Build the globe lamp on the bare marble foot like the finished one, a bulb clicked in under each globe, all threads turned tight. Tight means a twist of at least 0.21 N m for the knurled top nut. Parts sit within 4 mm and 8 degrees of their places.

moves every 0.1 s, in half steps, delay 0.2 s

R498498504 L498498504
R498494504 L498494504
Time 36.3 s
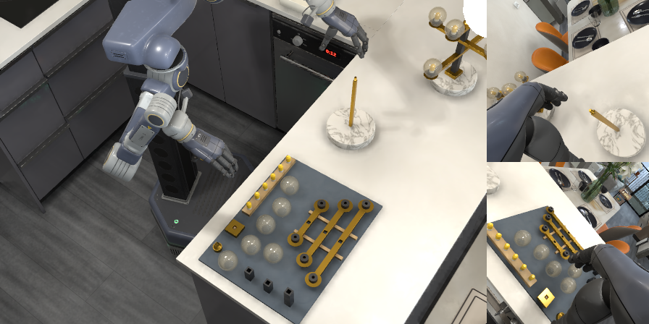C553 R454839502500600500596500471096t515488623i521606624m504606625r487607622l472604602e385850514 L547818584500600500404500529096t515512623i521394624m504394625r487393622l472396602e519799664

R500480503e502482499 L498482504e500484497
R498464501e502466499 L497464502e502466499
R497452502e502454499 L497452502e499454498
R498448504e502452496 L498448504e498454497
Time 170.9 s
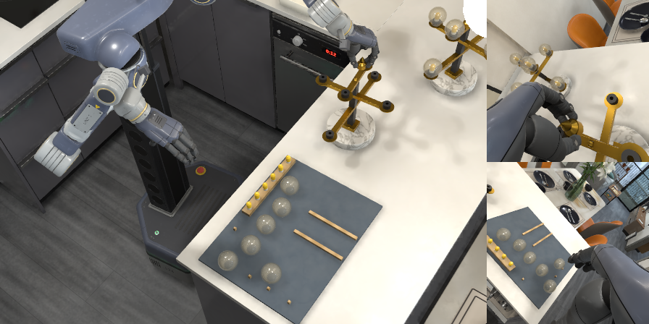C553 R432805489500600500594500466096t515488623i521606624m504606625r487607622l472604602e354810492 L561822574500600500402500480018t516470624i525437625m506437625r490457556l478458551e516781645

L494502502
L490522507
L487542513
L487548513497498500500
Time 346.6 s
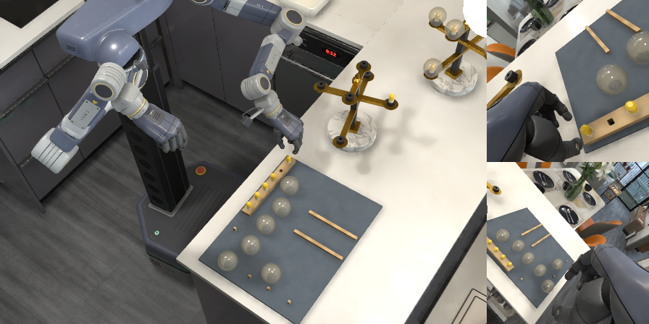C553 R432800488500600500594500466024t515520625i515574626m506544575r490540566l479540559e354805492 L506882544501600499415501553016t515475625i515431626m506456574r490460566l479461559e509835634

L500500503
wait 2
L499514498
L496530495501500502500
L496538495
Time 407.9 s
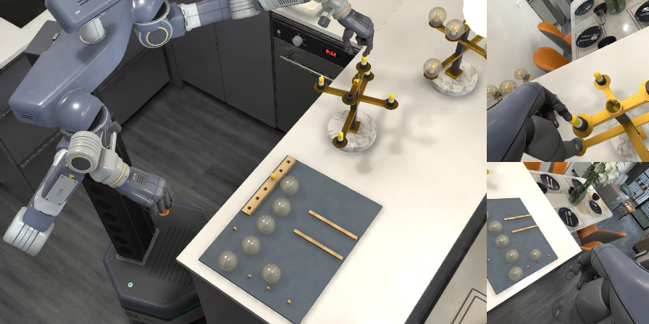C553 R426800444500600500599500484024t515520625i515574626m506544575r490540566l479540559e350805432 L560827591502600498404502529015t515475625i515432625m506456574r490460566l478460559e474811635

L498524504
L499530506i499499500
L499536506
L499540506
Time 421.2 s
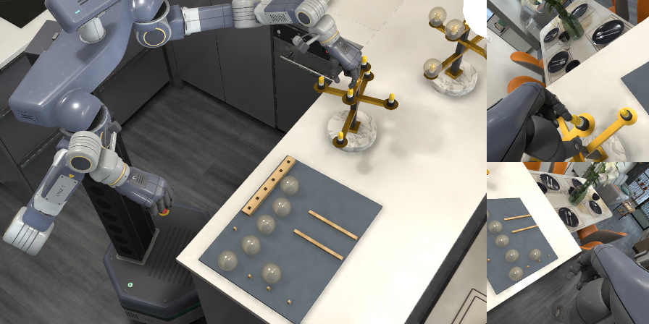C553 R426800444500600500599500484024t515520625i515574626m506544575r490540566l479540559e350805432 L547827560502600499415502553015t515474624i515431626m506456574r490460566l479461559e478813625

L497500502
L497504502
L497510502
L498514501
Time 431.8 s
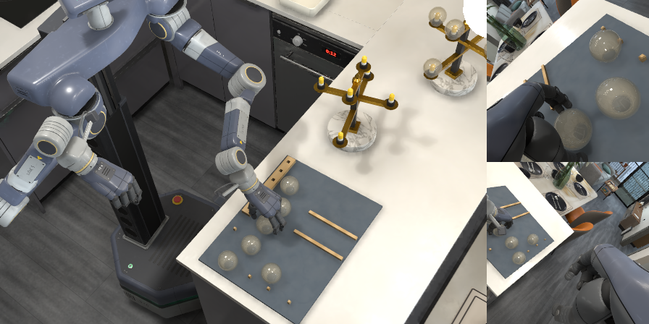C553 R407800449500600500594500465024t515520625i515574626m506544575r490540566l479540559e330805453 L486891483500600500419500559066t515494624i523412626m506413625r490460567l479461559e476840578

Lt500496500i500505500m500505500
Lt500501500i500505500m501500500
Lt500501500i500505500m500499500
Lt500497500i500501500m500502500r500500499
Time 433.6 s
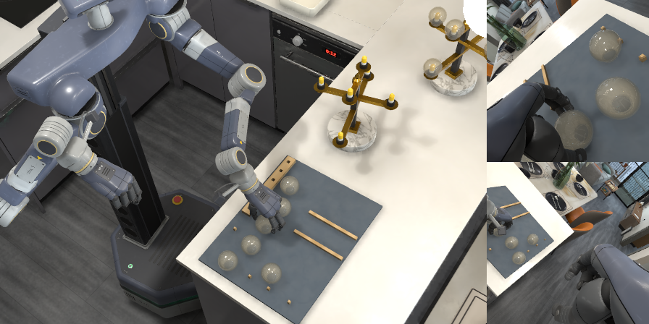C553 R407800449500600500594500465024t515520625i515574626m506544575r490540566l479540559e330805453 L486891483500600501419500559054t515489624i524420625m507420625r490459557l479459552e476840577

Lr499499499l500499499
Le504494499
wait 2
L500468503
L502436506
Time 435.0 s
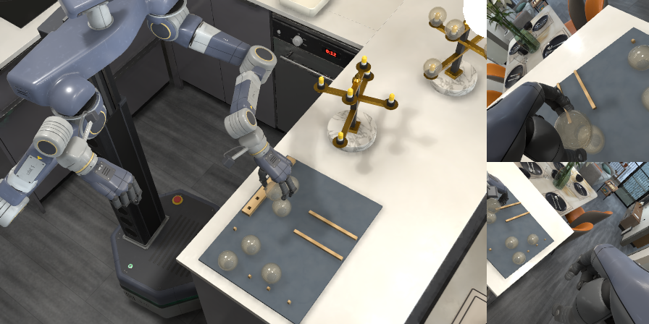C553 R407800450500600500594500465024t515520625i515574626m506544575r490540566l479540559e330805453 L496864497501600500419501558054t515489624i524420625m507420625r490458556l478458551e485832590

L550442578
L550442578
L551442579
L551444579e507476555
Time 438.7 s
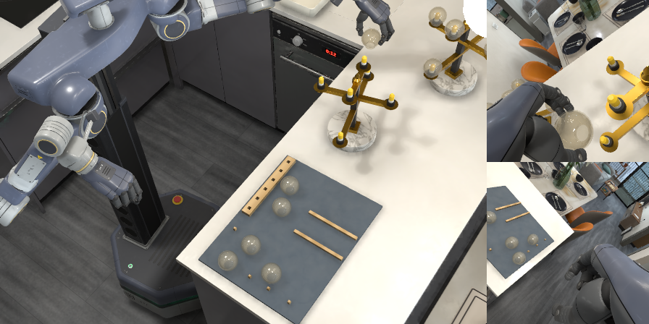C553 R407800450500600500594500465024t515520625i515574626m506544575r490540566l479540559e330805453 L572827607500600501415500553054t515489624i524420625m507420625r490458556l478458551e486811642

L497532500
L497552502
L498564501499500498500
L498564501
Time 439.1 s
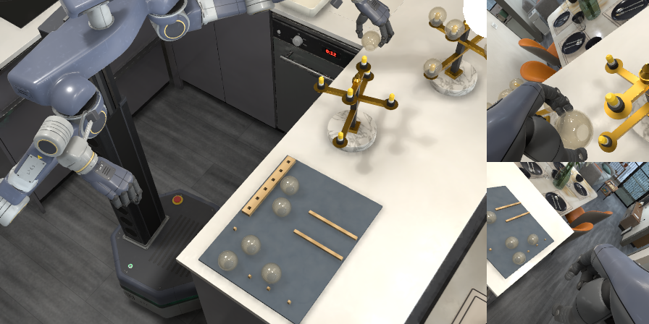C553 R407800450500600500594500465024t515520625i515574626m506544575r490540566l479540559e330805453 L572830606500600501415500553054t517489624i523420625m507419625r490457556l478458551e486814642

L498552501
L498532501t500485499
L497512502
hold
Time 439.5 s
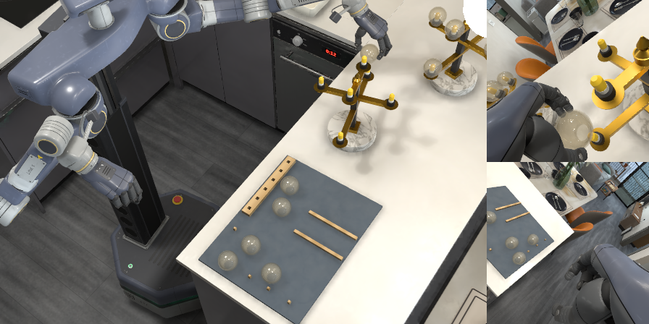C553 R407800450500600500594500465024t515520625i515574626m506544575r490540566l479540559e330805453 L573844606500600500415500553054t517489624i523420625m507419625r490457556l478458551e483822642

hold
hold
L497522500t499484498i500508500
L497544500e493518500
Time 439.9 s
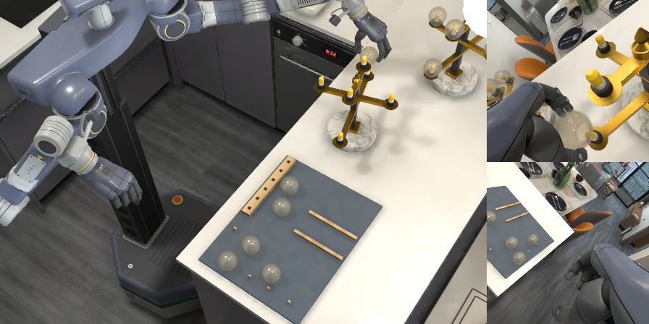C553 R407800450500600500594500465024t515520625i515574626m506544575r490540566l479540559e330805453 L572845607501600500415500553054t517489625i523420625m507420625r490457556l478458551e483824643

L498550501
L498542501
L497532502
L498522501
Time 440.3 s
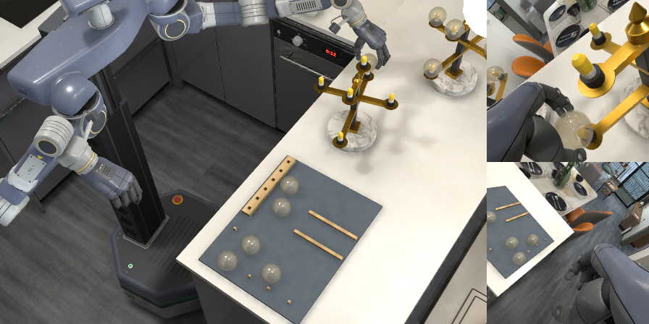C553 R407800450500600500594500465024t515520625i515574626m506544575r490540566l479540559e330805453 L572854607500600500415500553054t515489624i524420626m507419625r490457556l478458551e481827643

L497518500
L497516500
L497510500
hold
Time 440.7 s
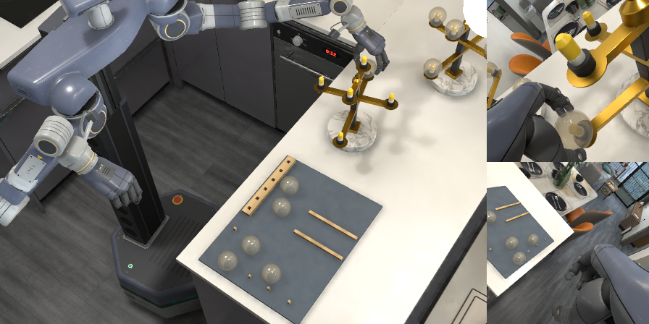C553 R407800450500600500594500465024t515520625i515574626m506544575r490540566l479540559e330805453 L572859607500600500415500553054t515489624i524420626m507419625r490457556l478458551e480830642

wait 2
L498500501t501492500i499504500m500504500
Lt501500500i500501500m500501500
Lt500501500i500499500m500499500
Lt500502500i500497500m500497500
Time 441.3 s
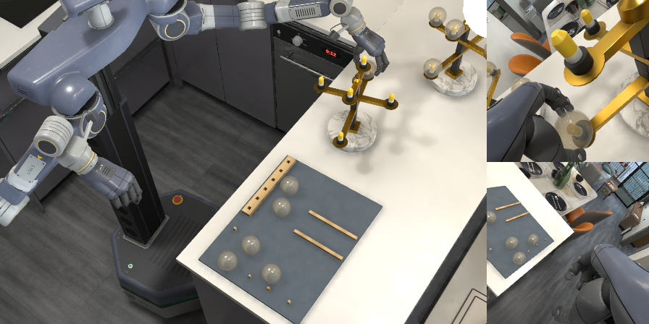C553 R407800450500600500594500465024t515520625i515574626m506544575r490540566l479540559e330805453 L572860606501600500415500553054t515489624i524420626m507419625r490457556l478458551e480831642

Lt500503500i500496500m500496500
Lt500507500i500491500m500492500r500501502l500501501
Lt500507500i500491500m500492500r500500504l501502505
Lr500501504l500501504
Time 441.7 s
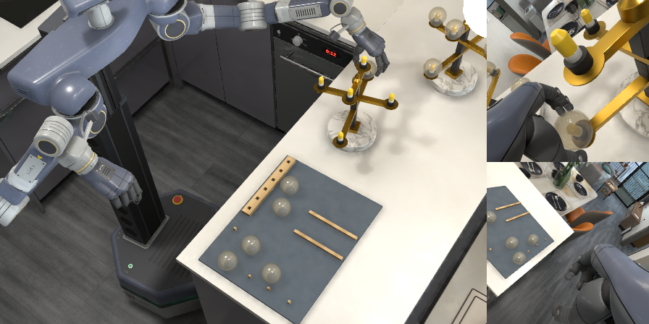C553 R407800450500600500594500465024t515520625i515574626m506544575r490540566l479540559e330805453 L572860606500600500415500553060t515492625i524417626m507416626r490457556l478458551e480831642

Lr500503504l501502504
Lr500502504l501501504
Lr500501505l501500504
hold
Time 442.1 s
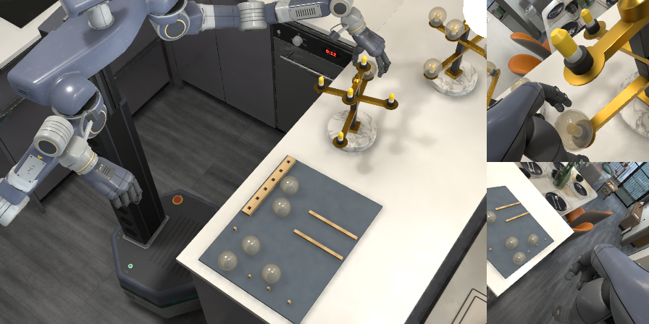C553 R407800450500600500594500465024t515520625i515574626m506544575r490540566l479540559e330805453 L572860607501600500415500553075t515498625i524408626m507408626r490459561l478460555e480831642

L498480501
L498450501l500500501
L495420496
L487400487e519448505
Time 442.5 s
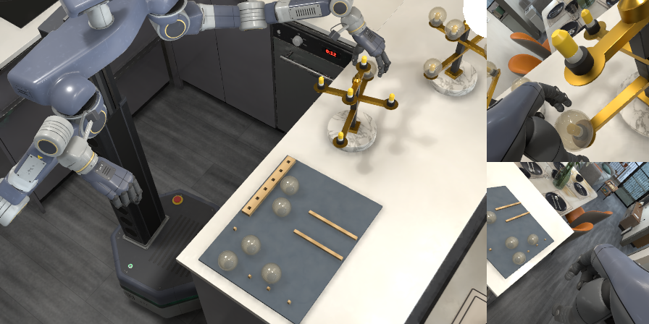C553 R407800450500600500594500465024t515520625i515574626m506544575r490540566l479540559e330805453 L572859607500600500415500553075t515499624i524408626m507408626r490460566l479461559e480830642

L483392478
L478392471
L472400464498502501500
L466410453
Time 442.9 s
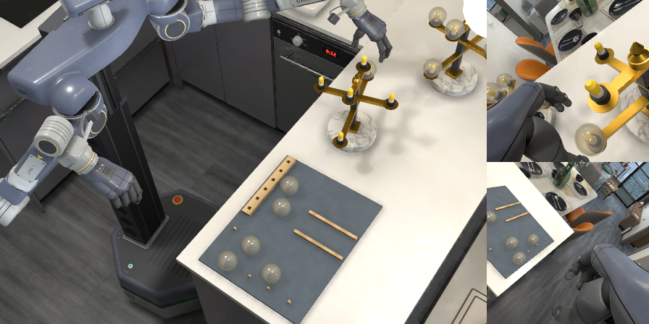C553 R407800450500600500594500465024t515520625i515574626m506544575r490540566l479540559e330805453 L571839604501600501415500553076t515499624i524408626m507408626r490460566l479461560e483820643

L457434437e511470489
L446464420500502500500e507488490
L437484412
L435492409
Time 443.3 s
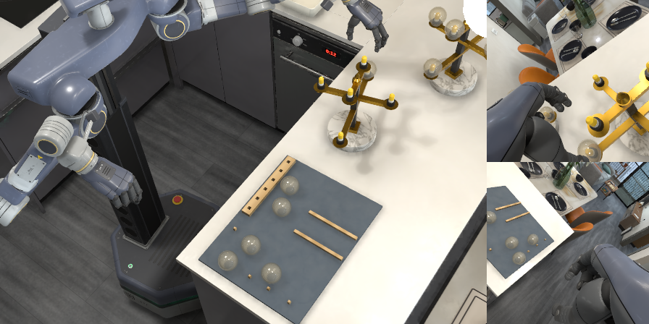C553 R407800450500600500594500465024t515520625i515574626m506544575r490540566l479540559e330805453 L562820591500600500416500554076t515499624i524408626m507408626r490460566l479461560e487812640

L436492408500502500500
L436494408
L438502409e513500465
L440518412500502503500e512504463
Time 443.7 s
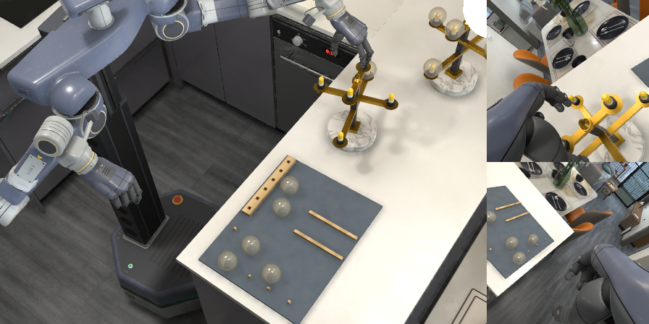C553 R407800450500600500594500465024t515520625i515574626m506544575r490540566l479540559e330805453 L550818574501600500416501555076t515499624i524408626m507408626r490460566l479461560e489813636

L443536420e508518464
L447556425498502501500e503532465
L451568429
L451570429500502500500
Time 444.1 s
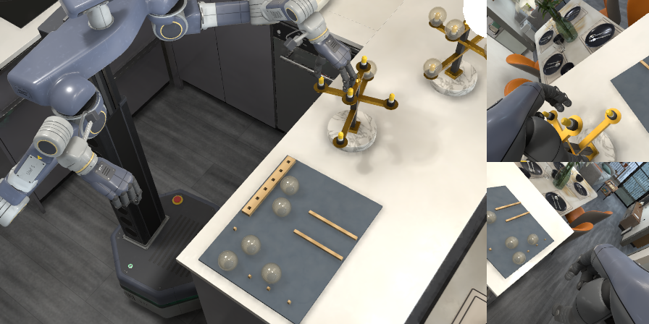C553 R407800450500600500594500465024t515520625i515574626m506544575r490540566l479540559e330805453 L537822554500600501417500556076t515499624i524408626m507408626r490460566l479461560e491815628

L451570429500502500500
L451570429
L451570429e495530461
L452570431500502500500e494528459
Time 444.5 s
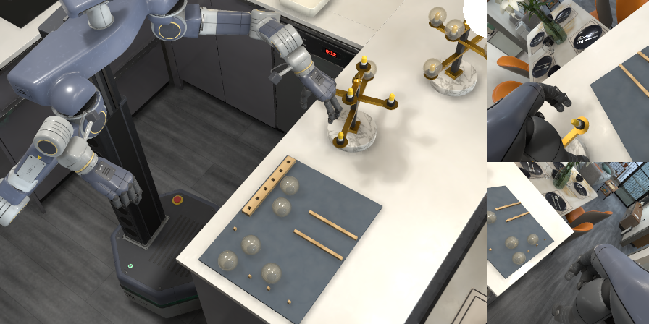C553 R407800450500600500594500465024t515520625i515574626m506544575r490540566l479540559e330805453 L526837538500600500418500557076t515499624i524408626m507408626r490460566l479461560e490824620

L452568431e492528453
L452570431e489528450
L451570429499502498500e488528449
L451570429e485526448
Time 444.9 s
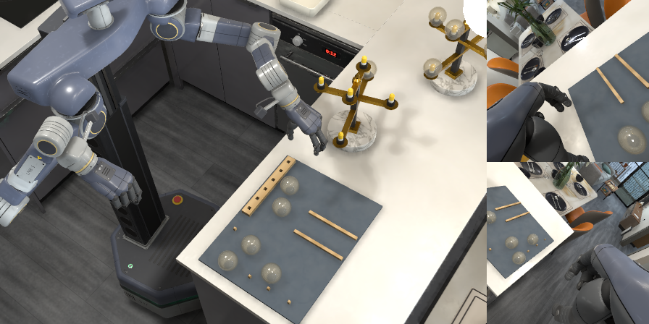C553 R407800449500600500594500465024t515520625i515574626m506544575r490540566l479540559e330805453 L516853522500600500418499557076t515499624i524408626m507408626r490460566l479461560e489830611

L452568431498502501500e483522445
L453566433e480520445
L460560445e482520453
L473552465e484518469
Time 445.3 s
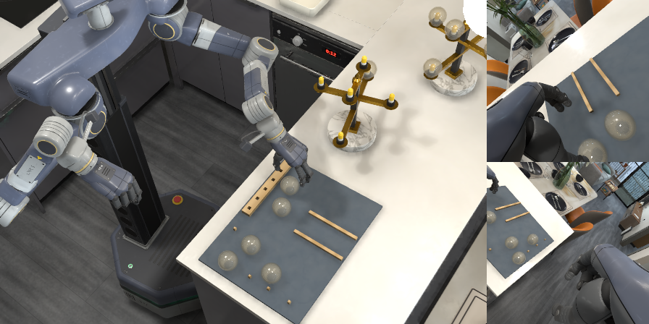C553 R407800449500600500594500465024t515520625i515574626m506544575r490540566l479540559e330805453 L505868506499600500419499558076t515499624i524408626m507408626r490460566l479461560e485836599

L485534484
L495514496
hold
hold
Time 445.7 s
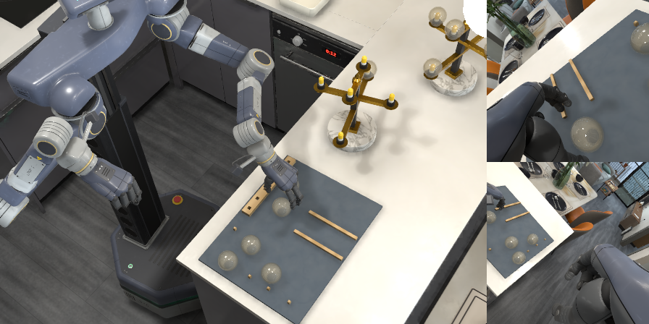C553 R407800449500600500594500465024t515520625i515574626m506544575r490540566l479540559e330805453 L498880497499600500419499558076t515499624i524408626m507408626r490460566l479461560e482839591

hold
hold
hold
hold
L501498504
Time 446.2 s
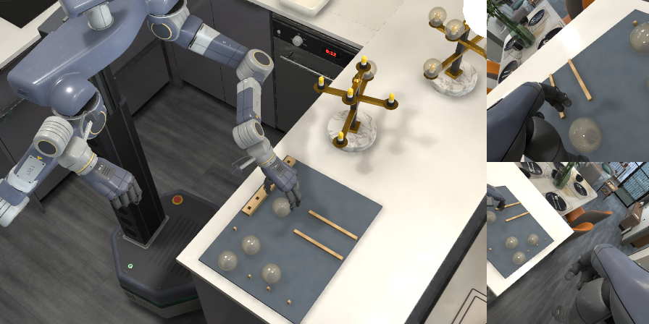C553 R407800449500600500594500465024t515520625i515574626m506544575r490540566l479540559e330805453 L499880497499600500419499559076t515499624i524408626m507408626r490460566l479461560e482839592

hold
hold
hold
L498516504
L498534504499500498500
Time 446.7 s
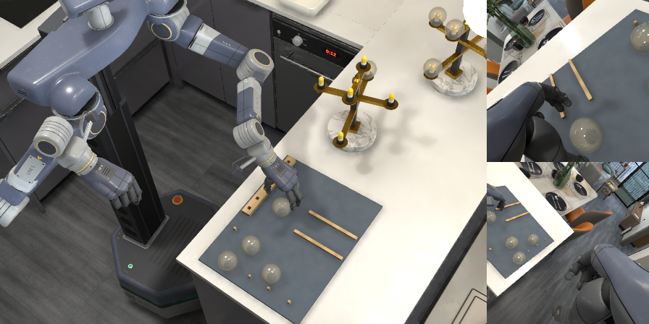C553 R407800449500600500594500465024t515520625i515574626m506544575r490540566l479540559e330805453 L499880497499600500419500559076t515499624i524408626m507408626r490460566l479461560e482839592

L498542504500500497500
L498538504
L498530504
L498520504
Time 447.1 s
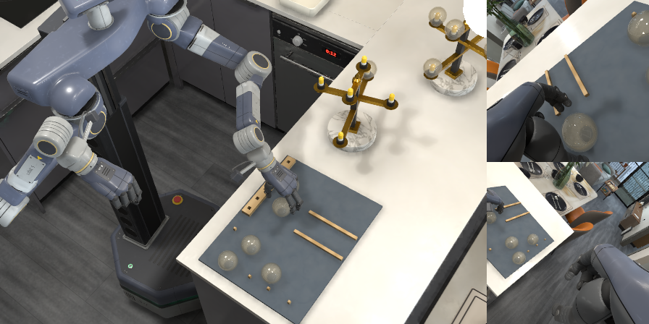C553 R407800449500600500594500465024t515520625i515574626m506544575r490540566l479540559e330805453 L499887497500600500419500559076t515499624i524408626m507408626r490460566l479461560e480842592

L500510503
hold
hold
Lt500496500i500502500m499504500
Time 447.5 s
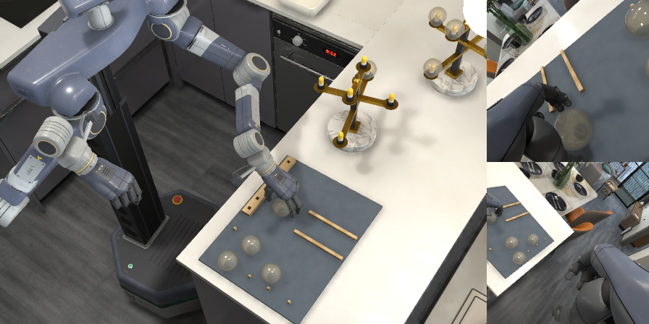C553 R407800449500600500594500465024t515520625i515574626m506544575r490540566l479540559e330805453 L499891498501600500419500559076t515499624i524408626m507408626r490460566l479461560e479844593

Li500503500m499505500
Lt500496500m500505500
Lt500496500i500503500m500505500
Lt500496500i500503500m500505500
Lt500496500i500503500m500505500
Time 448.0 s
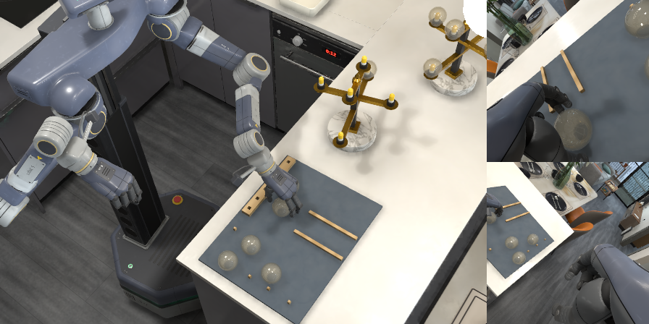C553 R407800449500600500594500465024t515520625i515574626m506544575r490540566l479540559e330805453 L499891498501600500419500559068t515495624i524411626m506413626r490460566l479461560e479844593

Lt499496500i500503500m500505500
Lt499496500i500503500m500505500
Lt500501500i500504500m500501500
Li500504500
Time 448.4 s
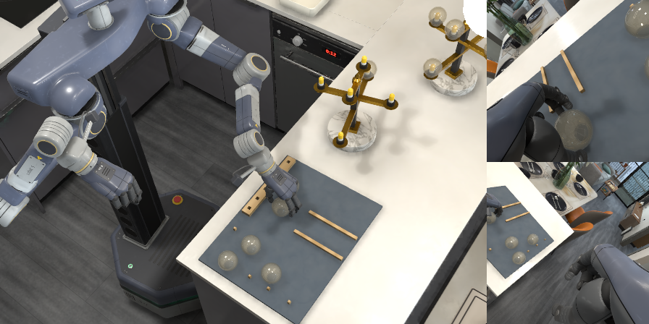C553 R407800449500600500594500465024t515520625i515574626m506544575r490540566l479540559e330805453 L499891498501600500419500559059t515491624i524414626m506419626r490460566l479461560e479844593

Li500504500
Li500504500
Li500505500
Lt500499500i500501500m500501500
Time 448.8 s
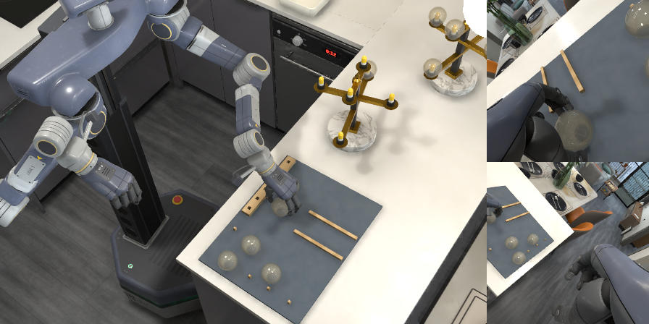C553 R407800449500600500594500465024t515520625i515574626m506544575r490540566l479540559e330805453 L499891498501600500419500559057t515492624i524420626m506420626r490460566l479461560e479844593

Lt500492500i500502499m500504499r500500499l500500499
Lt501486499i499504499m500506498r500500497l500500497
Lt501484499i499507499m500507498l501500497
Lr500500497
Lt500485499i499509499m500508499r500500497l501499498
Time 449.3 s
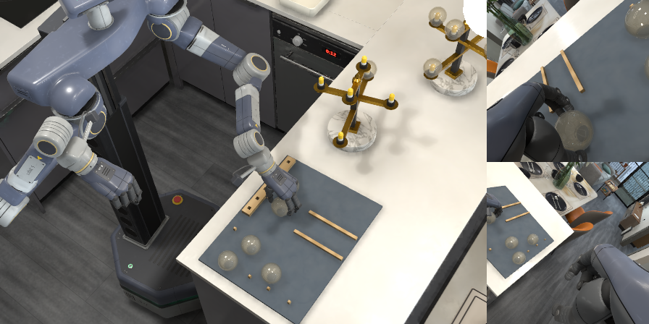C553 R407800449500600500594500465024t515520625i515574626m506544575r490540566l479540559e330805453 L499891498501600500419500559055t515490624i524421625m506421625r490460565l478461558e479844593

Ll501499498
Lr500500497l500500498
Ll500500498
Lr500499497l500500498
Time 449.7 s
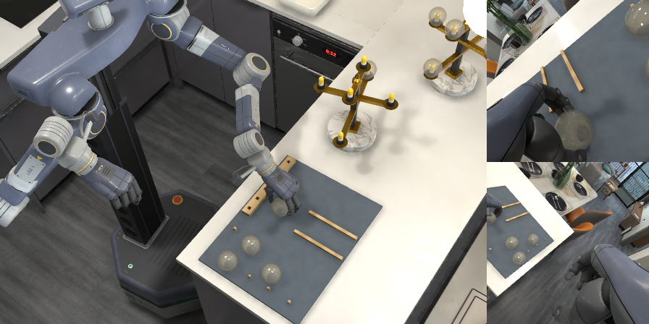C553 R407800449500600500594500465024t515520625i515574626m506544575r490540566l479540559e330805453 L499891498501600500419500559054t515490625i524421625m506422625r490460561l479460555e479844593

hold
Lr500499498l500499498
L500494503
L498470504e512484499
L501442504r500499499l500499499e517474499
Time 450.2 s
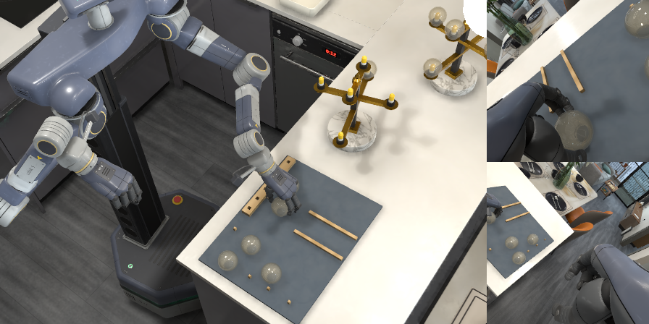C553 R407800449500600500594500465024t515520625i515574626m506544575r490540566l479540559e330805453 L499891498501600500419500559054t515490625i524421625m506422625r490459558l478460552e479844593

L512424516500502500500e520470507
L528418529500504500500e523470523
L544422544500506500500r499499499e525470536
L554430554500508500500e523472546
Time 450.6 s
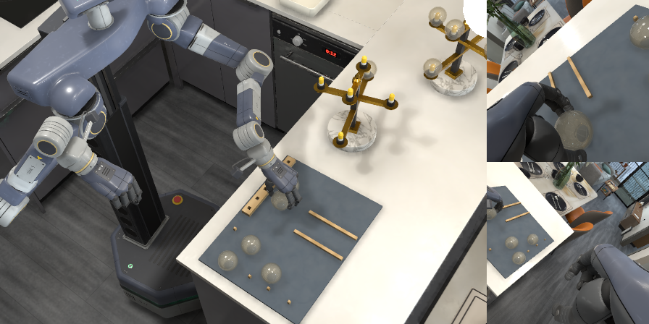C553 R407800449500600500594500465024t515520625i515574626m506544575r490540566l479540559e330805453 L500881499501600500419500559054t515490625i524421625m506422625r490458556l478458551e482840593

L559436560500508500500e519474548
L558436559500508500500e517472545
L560436558500506500500
L560434558500506500500
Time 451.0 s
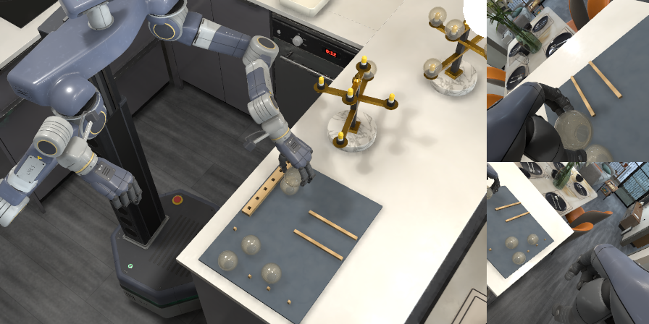C553 R407800450500600500594500465024t515520625i515574626m506544575r490540566l479540559e330805453 L511865509501600500423501563054t515490625i524421625m506422625r490458556l478458551e487834603

L558436559500508500500
L558436559500508500500
L558436559500506500500e510462530
L558436559500506500500e511458527
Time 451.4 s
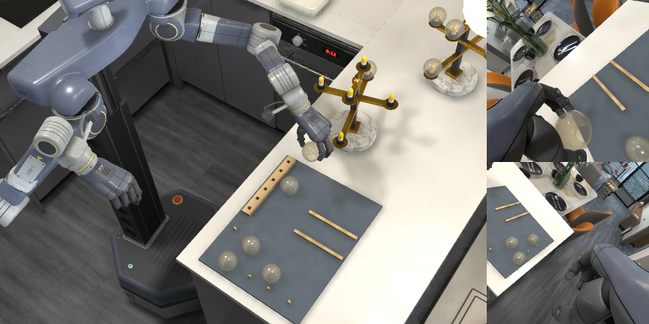C553 R407800449500600500594500465024t515520625i515574626m506544575r490540566l479540559e330805453 L524851521501600500426501567054t515490625i524421625m506422625r489458556l478458551e490828611

L555438556500506500500
L552442551500506500500
L543452543500506500500
L530464532500504500500
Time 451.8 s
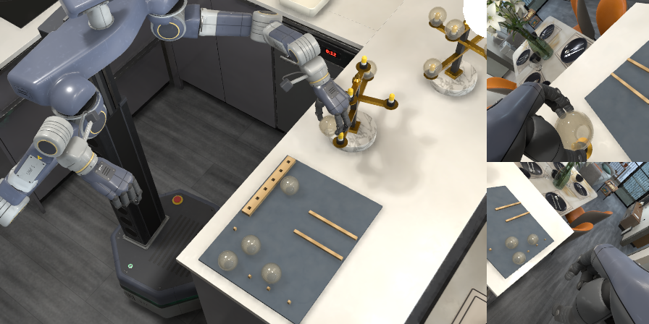C553 R407800450500600500594500465024t515520625i515574626m506544575r490540566l479540559e330805453 L537838533501600500430501571054t515490625i524421625m506422625r489458556l478458551e492820617

L515480519500502500500
hold
L500500503
hold
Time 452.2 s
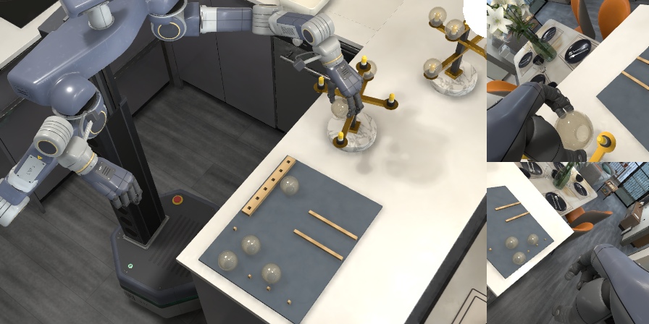C553 R407800450500600500594500465024t515520625i515574626m506544575r490540566l479540559e330805453 L545830540500600500432500573054t515490625i524421625m506422625r489458556l478458551e493815619

L498502501
L498518501
L500538500
L501552502
L501556502e492526509
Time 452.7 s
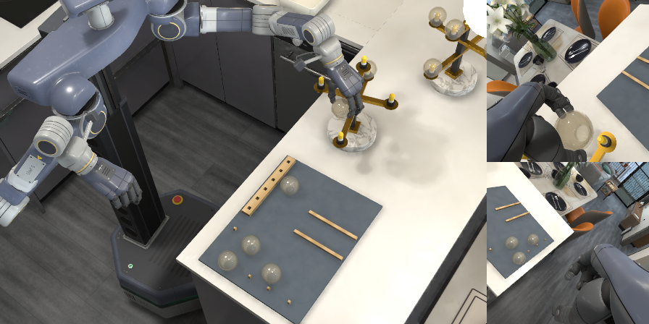C553 R407800450500600500594500465024t515520625i515574626m506544575r490540566l479540559e330805453 L545831539500600500432500573054t515490625i524421625m506422625r489458556l478458551e493816619

L501550502
L498536501
L498520501
hold
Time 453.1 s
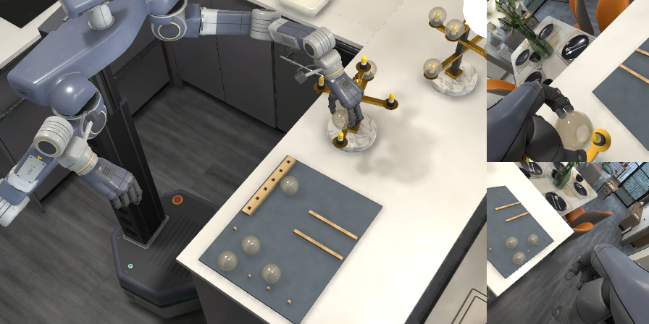C553 R407800450500600500594500465024t515520625i515574626m506544575r490540566l479540559e330805453 L545843539500600500432500573054t515490625i524421625m506422625r489458556l478458551e491822621

hold
hold
L497522502
L497544502
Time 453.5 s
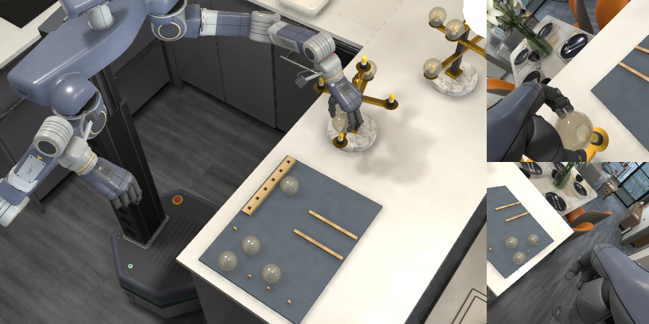C553 R407800450500600500594500465024t515520625i515574626m506544575r490540566l479540559e330805453 L545846539500600500432500573054t515490625i524421625m506422625r489458556l478458551e490824621

L498548501
L500542503
L500532503
L498522504
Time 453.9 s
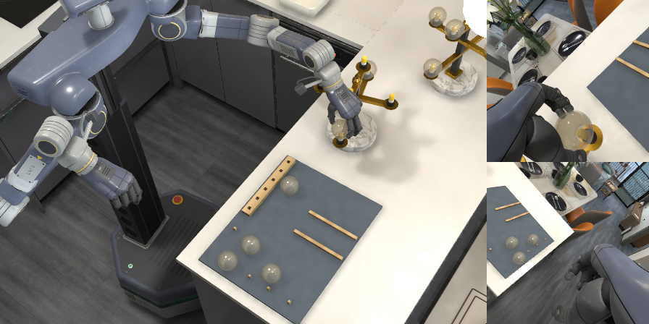C553 R407800450500600500594500465024t515520625i515574626m506544575r490540566l479540559e330805453 L545854539500600500432500573054t515490625i524421625m506422625r489458556l478458551e489828621

L497518502
L498518501
L498510501
hold
